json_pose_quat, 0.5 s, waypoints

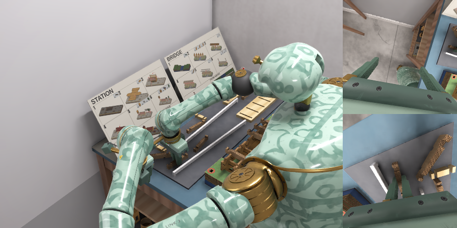R 538 -20 22, -2 -14 -99, 99 -15 0, 11. L 426 300 204, 20 0 -98, -1 -100 0, 110. Base. Camera -203 788 1037, 55 -59 -59, -75 -66 -5
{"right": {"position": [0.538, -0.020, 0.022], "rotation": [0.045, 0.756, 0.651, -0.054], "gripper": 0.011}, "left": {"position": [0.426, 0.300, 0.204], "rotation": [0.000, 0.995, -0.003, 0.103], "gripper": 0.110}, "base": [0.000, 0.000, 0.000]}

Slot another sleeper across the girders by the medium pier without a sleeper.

{"right": {"position": [0.513, -0.038, 0.091], "rotation": [0.036, 0.832, 0.551, -0.061], "gripper": 0.008}, "left": {"position": [0.427, 0.300, 0.204]}}
